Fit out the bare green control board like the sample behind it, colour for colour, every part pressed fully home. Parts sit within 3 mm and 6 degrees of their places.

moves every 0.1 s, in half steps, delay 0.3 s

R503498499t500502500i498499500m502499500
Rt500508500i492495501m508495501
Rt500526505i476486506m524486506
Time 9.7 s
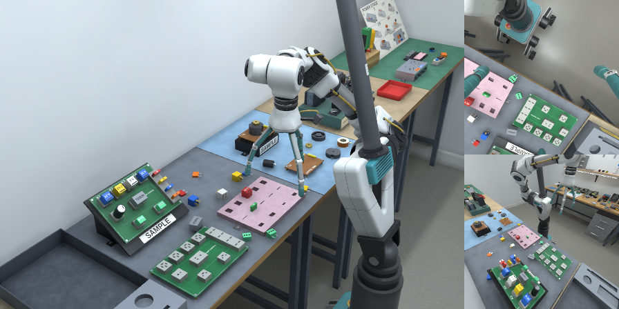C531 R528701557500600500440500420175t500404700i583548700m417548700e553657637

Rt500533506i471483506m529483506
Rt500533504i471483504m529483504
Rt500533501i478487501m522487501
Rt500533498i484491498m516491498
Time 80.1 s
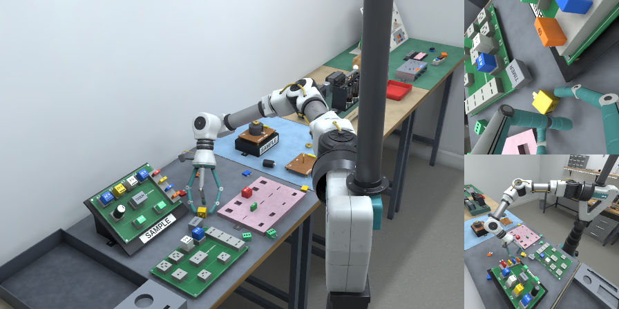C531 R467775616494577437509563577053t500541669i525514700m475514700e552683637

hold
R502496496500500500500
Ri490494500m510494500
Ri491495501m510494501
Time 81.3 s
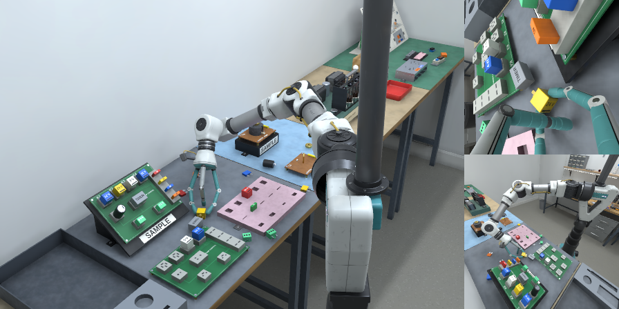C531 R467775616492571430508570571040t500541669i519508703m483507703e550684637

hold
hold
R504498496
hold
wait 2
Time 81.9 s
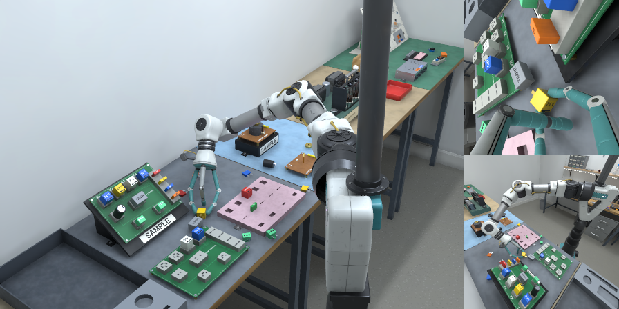C531 R467775616492571430508570571040t500541669i518507703m482507703e550684637

R502474496503500499500
R502446496507500499500
R502414492521502497500
R502400487538504495500
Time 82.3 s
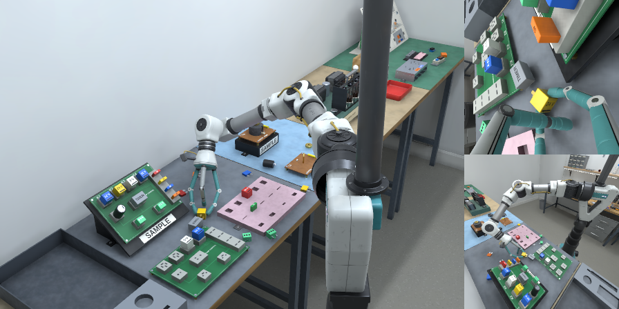C531 R467775616492571430508570571040t500541669i518507703m482507703e550684637

R501400480555506494500
R499410475565510490500
R495428466569514487500
R489442454570520486500
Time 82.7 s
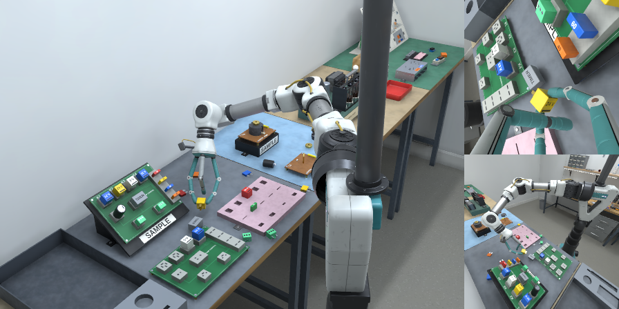C531 R467760615493584446512554583040t500541669i518507703m482507703e559680638

R479460429563528486500
R473472406554534486500
R468486384540534486500
R463494372531532487500
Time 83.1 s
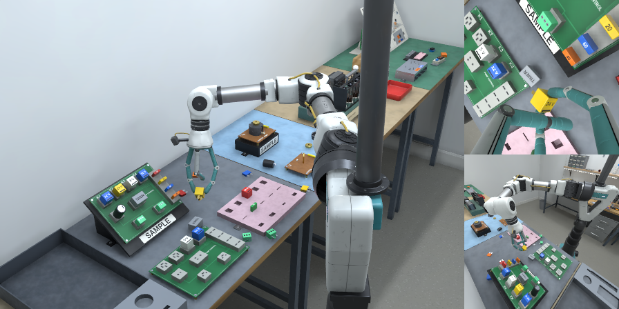C531 R466751612496598480522520595040t500541669i518507703m482507703e559677638

R461502367529530486500
R461506367532526485500
R462512370539522479500
R464518375544518475500
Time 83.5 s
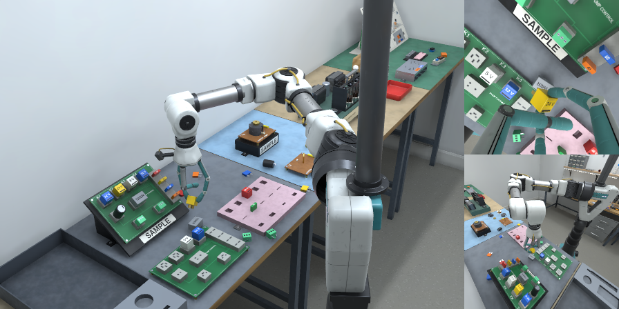C531 R460748594503600506542493591040t500541669i518507703m482507703e538671635

R464526384551516469500e309472336
R466532394552512468500e326486315
R472538408552508468500e357504315
R478546422543506472500e390526329
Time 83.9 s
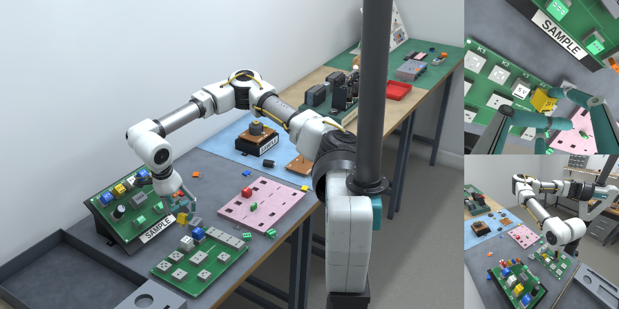C531 R454751573519594528550466579040t500541669i518507703m482507703e505666618

R486550446532504480500e427532368
R492548467521502488500e457536412
R498532486
hold
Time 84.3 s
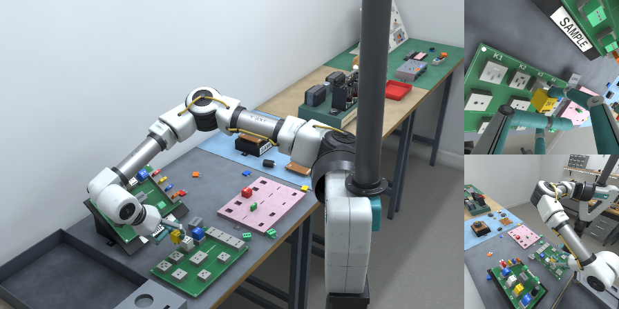C531 R450757559539576552544435562040t500541669i518507703m482507703e477666586

hold
hold
R502498496500500500500
R502498496
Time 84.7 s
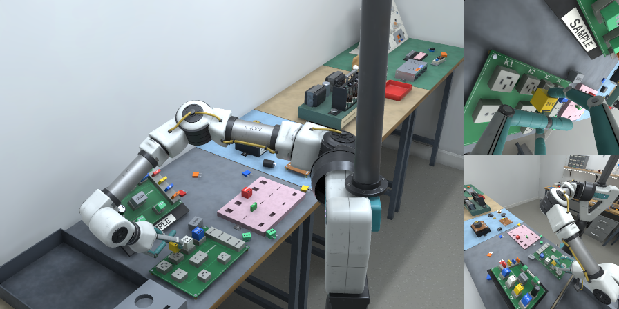C531 R449762556542571557542429557040t500541669i518507703m482507703e472670575

R502500496
R502506496
R502512496
R502518496
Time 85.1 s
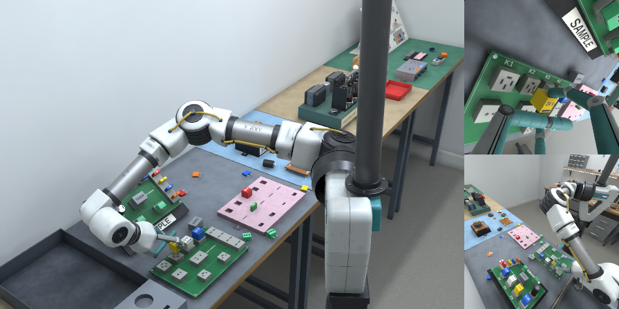C531 R449763556542571557542429557040t500541669i518507703m482507703e471670575

R501520498
R501520498
R501516498
R501512498499500502500
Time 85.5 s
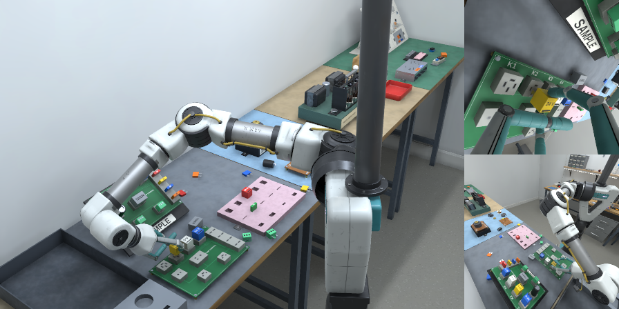C531 R449765556542571557542429557040t500541669i518507703m482507703e471672574

hold
hold
hold
Rt500484513
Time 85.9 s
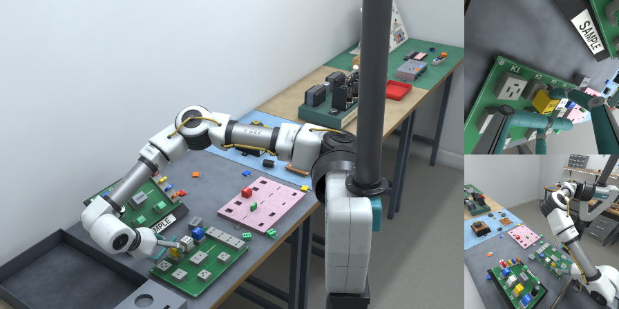C531 R449768556542571557542429557041t500541669i518510704m482509703e471674573

hold
Rt500483512
Rt500490508
hold
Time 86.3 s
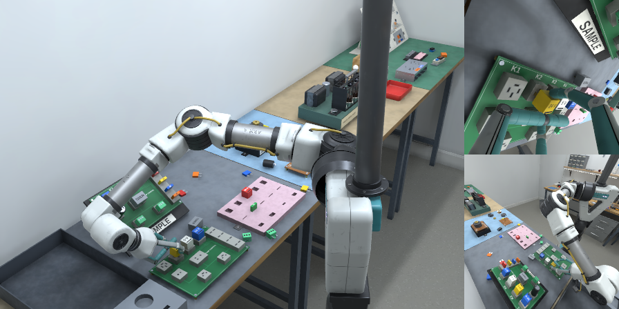C531 R449768556542571557542429557035t500531678i518510704m482510703e471674574

hold
Rt500496503
hold
hold
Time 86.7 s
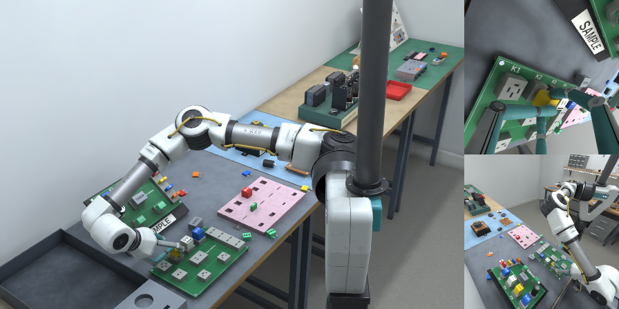C531 R449768556542571557542429557027t500519687i518509704m482509703e471674574

R503504499500500500500
R504508497501500498500
R504512497t500498501
R503516499t500496502
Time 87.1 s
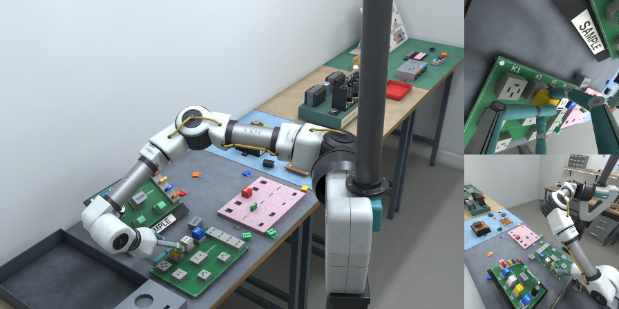C531 R449768556542571557542429557027t500519688i518509704m482509703e471674574

R503518499t500493502
R504524500t500490504
R504526500t500487507
R504530502t500484509i486494496
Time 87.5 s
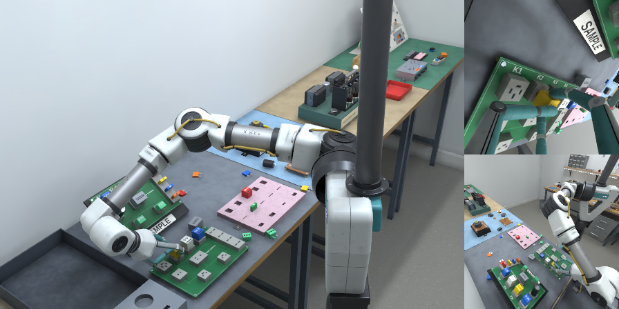C531 R449769556542570558542429556028t500520686i518510704m482510703e470675573

R505532503t500482510
R505532503
Rt500493506
Rt500487509
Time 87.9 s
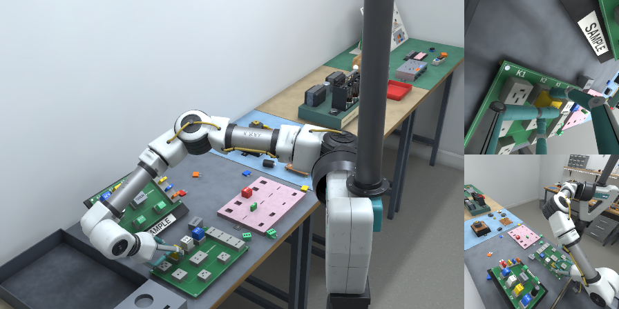C531 R449771556542570558542428556030t500523683i519510704m483510703e470676572

R506508501t500482511
R506494501t500482511
R506482501t500482511
R505476498t500482511i486496496m513497497
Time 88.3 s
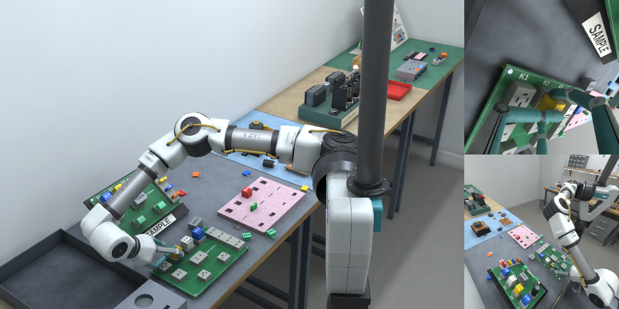C531 R449772556543570558541428556034t500529680i519510704m483511703e470678571

R505478498t500482510i486499496m513500497
hold
hold
hold
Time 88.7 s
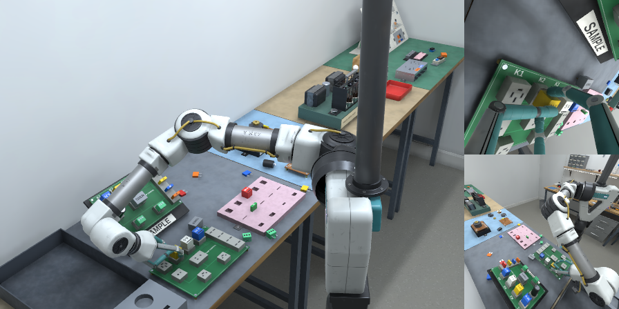C531 R449770556542570557542429557025t500519686i519505703m483505703e471676573

Rt500516490i512507500m488507500
Rt500517488
Ri513507500m487506500
Ri510507499m490507499
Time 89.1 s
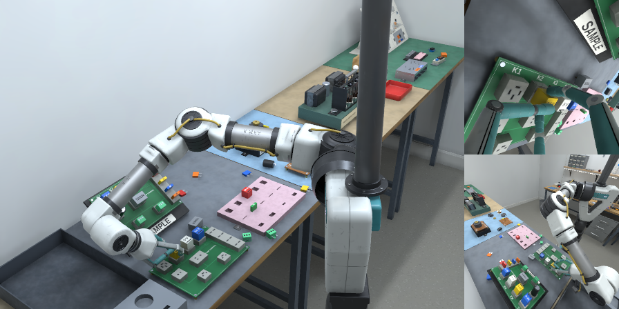C531 R449769556542571557542429557026t500518687i521506703m482507703e471675573

Ri504506498m494506498
Ri500505498m498504498
Ri498503498m501502498
hold
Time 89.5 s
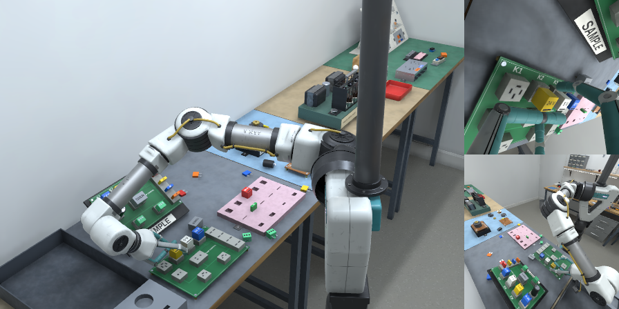C531 R449769556542570557542429557060t500532676i535516702m466517702e471675573

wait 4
R501498498
R500498500
hold
hold
hold
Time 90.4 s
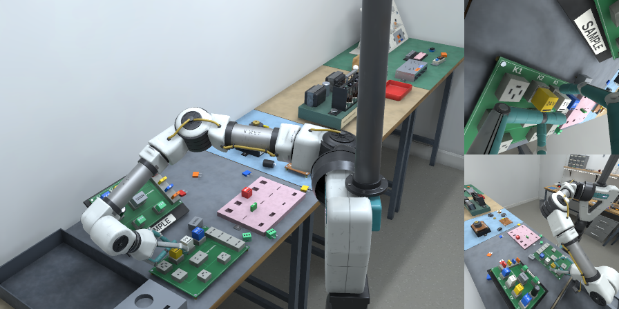C531 R449769556542570557542429557059t500532676i533519700m467519700e471675573

R503470504499502502500
R502442514496506503500
R502414537492516507500
R503406562488526512500
R501412583484538514500
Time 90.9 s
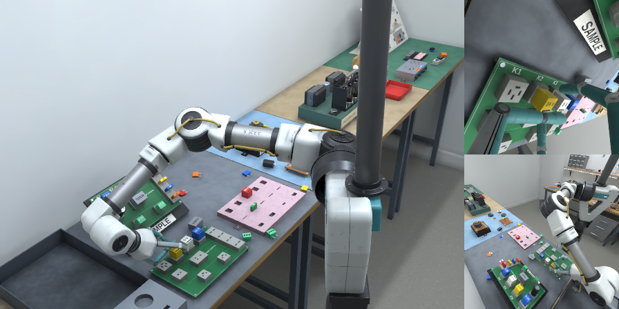C531 R449768556542570557542429557059t500532676i533519700m467519700e471674574

R502424599483546516500
R503442606485552517500
R501452610487556518500e576482598
R504464609491558518500
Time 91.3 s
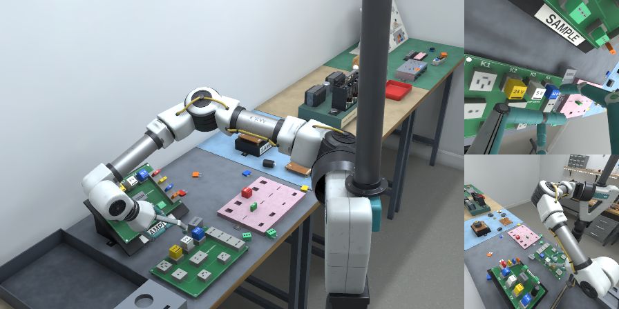C531 R449753565545577546554436555059t500532676i533519700m467519700e478665588

R503468606494560517500
R505476603496564513500
R504480600498566513500
R505486598499566511500
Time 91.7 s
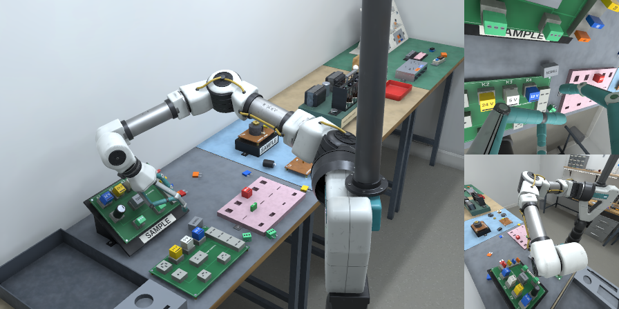C531 R450744585547586520579449534059t500532676i533519700m467519700e496661610

R505488594502566510500
R505490589501568507500
R506492586502570505500
R506494581502570505500
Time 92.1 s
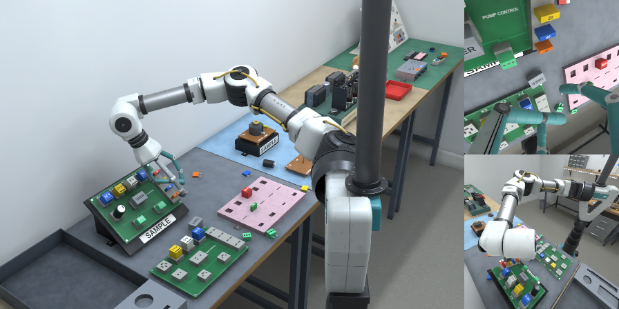C531 R450742602544590500590456501059t500532676i533519700m467519700e506663619

R507494580504570506500e537510525
R506496572504570504500
R506496568504572504500
R506498563505572503500
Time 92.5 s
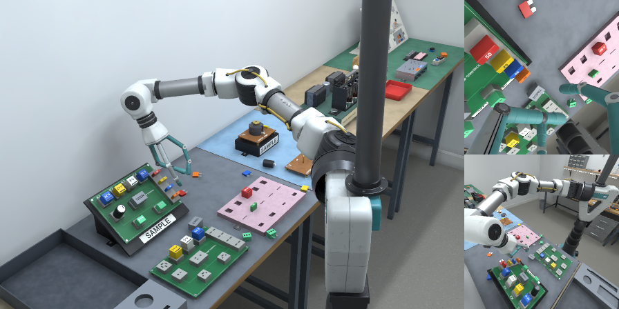C531 R450741617537591482583459462059t500532676i533519700m467519700e514666624

R508496560504572504500
R509496554505572503500
R509498549505572503500
R509500545505572503500
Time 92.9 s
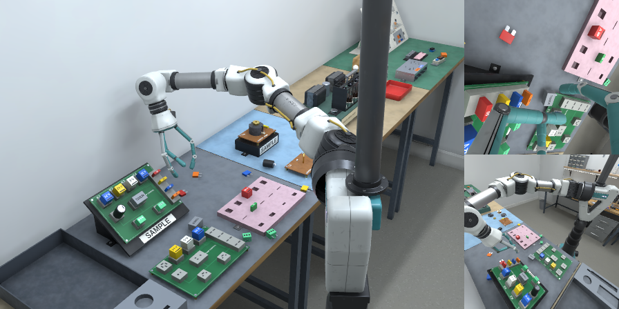C531 R450741628526592472563461432059t500532676i533519700m467519700e519667627

R509500540507572504500
R509502536510572503500
R507506530511572501500
R507510526513572497500
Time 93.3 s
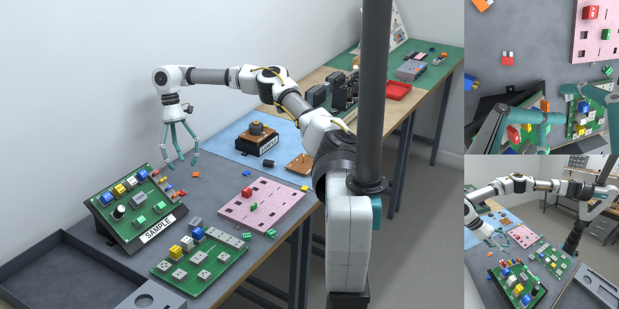C531 R450741637511594466528465411059t500532676i533519700m467519700e528669631

R505514522515572496500e544502511
R505522518519570494500e535500506
R503532513522568491500e521498504
R503550508525564486500
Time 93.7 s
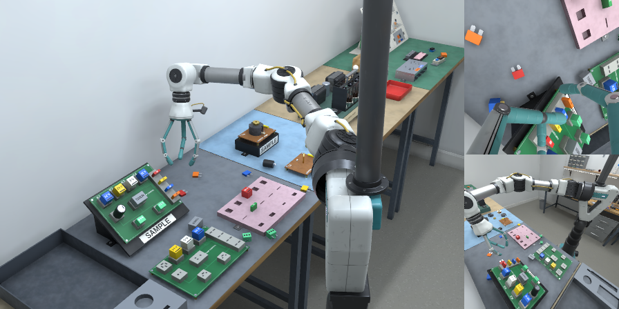C531 R450743644496596471486471405059t500532676i533519700m467519700e539670635

R498564504526560484500
R500580500523546485500
R501584498518532487500
R503578499511518492500
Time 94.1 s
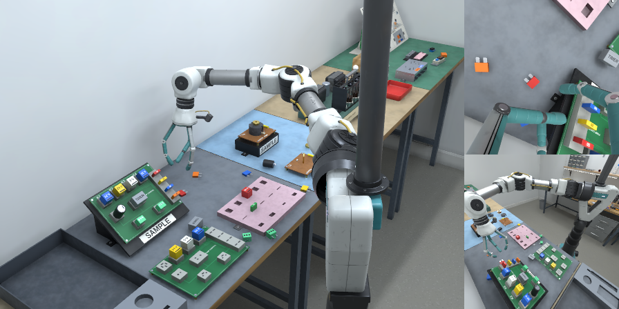C531 R450749648492599486447484417059t500532676i533519700m467519700e544670636

R501562498504510496500
R501538498
R502514496
hold
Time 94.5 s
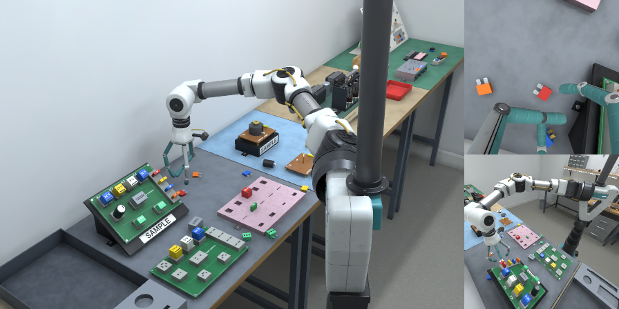C531 R451764649499600499428499431059t500532676i533519700m467519700e538671635

hold
hold
hold
hold
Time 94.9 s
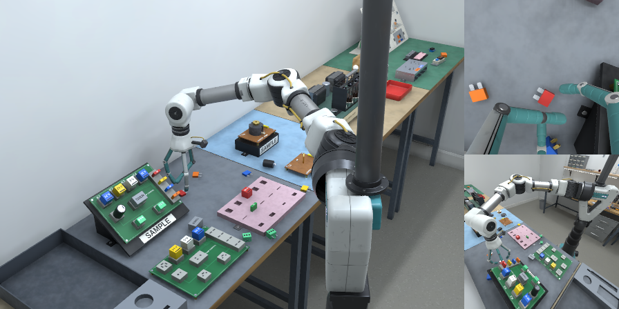C531 R450769649500600500427500432059t500532676i533519700m467519700e537673634

hold
hold
R502494496
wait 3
Ri490495500m511493500
Ri488493500
hold
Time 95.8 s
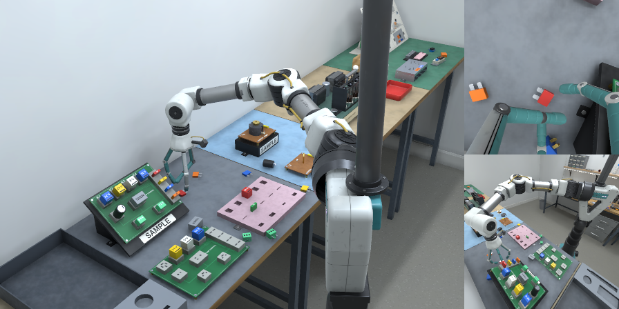C531 R450769649500600500427499432059t500532676i533519700m467519700e537673634

hold
hold
hold
R504498497
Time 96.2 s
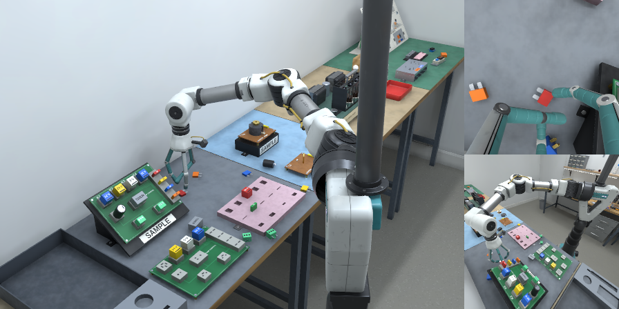C531 R450769649499600500427499432042t500532676i521512700m478512700e537673634

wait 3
R497510501
R494524504503498499500
R494534504
R497536501
R501528498
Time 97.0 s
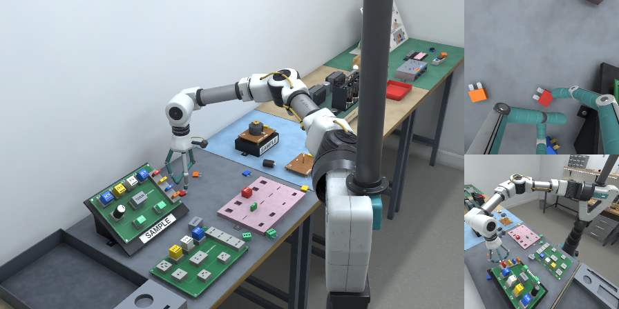C531 R450770650499600500427499432042t500532676i521512700m478512700e537673634

R503522499500498500500
R501510498500486500500
R500504500500472500500
R498496499500456500500
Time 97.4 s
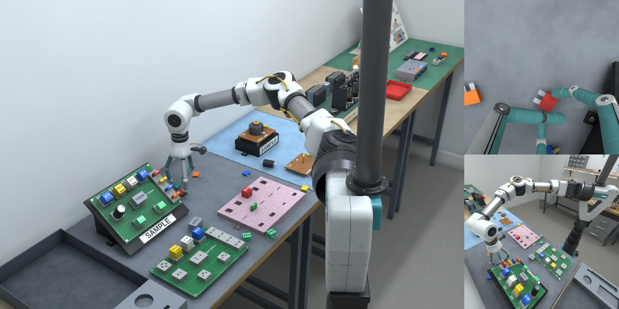C531 R449776650500600501427500431041t500532676i521512700m478512700e534675634

R497496501500444500500
R496496500500434500500
R496498500500430500500
R496496500500428500500
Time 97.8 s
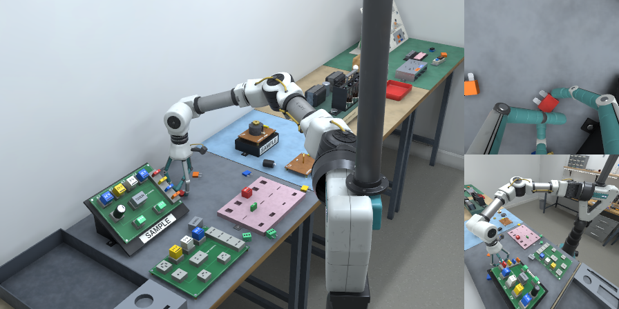C531 R449778651500600500442500419042t500532676i521512700m478512700e533676633

R496496500500428500500
R494496499500428500500
R495496497500428500500
R494496495500428500500
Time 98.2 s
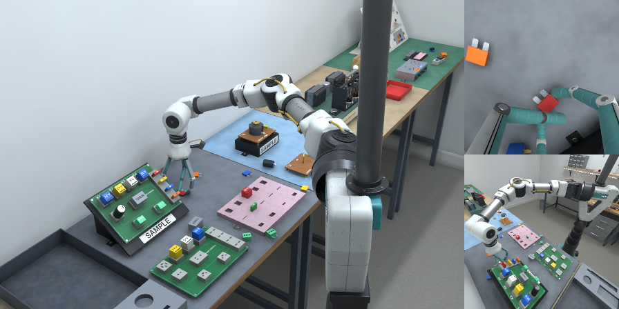C531 R448778651500600500481500402042t500532676i521512700m478512700e532676633

R496496496500428500500
R496496496500428500500
R496496496500428500500
R495498493500428500500
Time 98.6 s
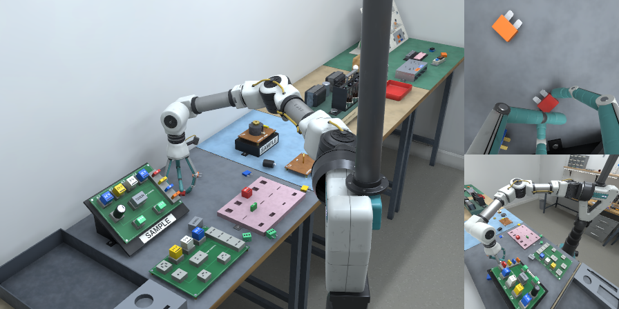C531 R446778651500600500525500403042t500532676i521512700m478512700e530677633

R496496491500428500500e489498495
R496496491500428500500
R498496490500428500500
R500498491500434500500
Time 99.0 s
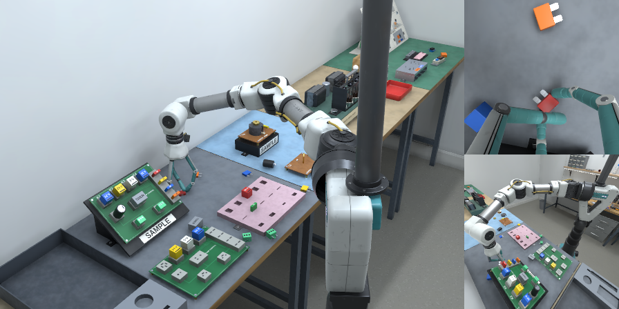C531 R445778651501600500564499423042t500532676i521512700m478512700e529678632

R500498491500440500500
R499496493500450500500
R501496494500460500500
hold
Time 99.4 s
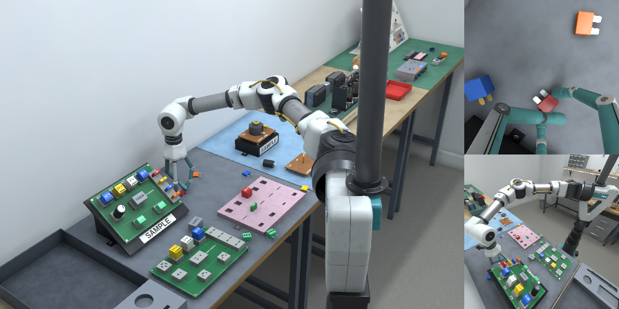C531 R444778649501600500592499461042t500532676i521512700m478512700e528678632

R502496496499490502500
hold
R502496496
hold
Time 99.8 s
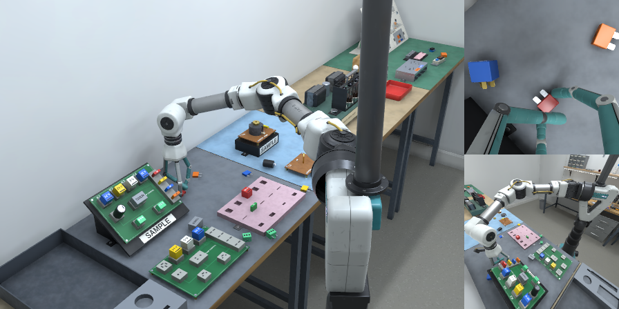C531 R444778649501600500598499478042t500532676i521512700m478512700e528678632

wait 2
R504496497501502503500
R508494497505506516500
R513492497509510531500
R518492495513514546500
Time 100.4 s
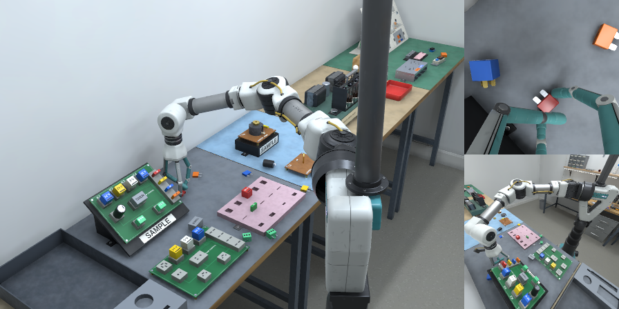C531 R444778649500600500598500478042t500532676i521512700m478512700e528678632

R521494495517516555500
R520496492520518559500
R519496489520520559500
R518498487519518556500
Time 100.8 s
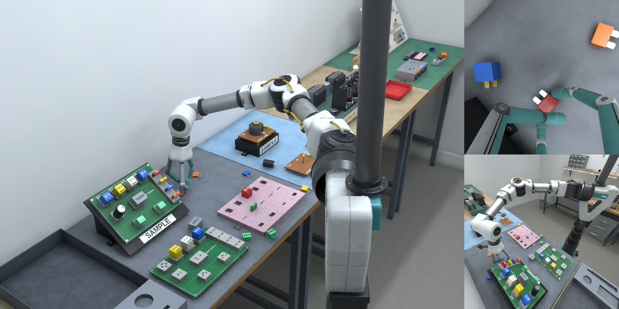C531 R445777649485599505595516474042t500532676i521512700m478512700e541678636

R515502487518516549500
R512502488516512539500
R509502491513510531500
R504500493508506520500
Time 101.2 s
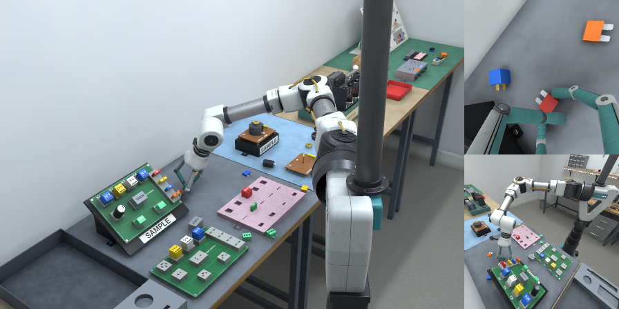C531 R445776649453586521580551468042t500532676i521512700m478512700e563680638

hold
hold
hold
hold
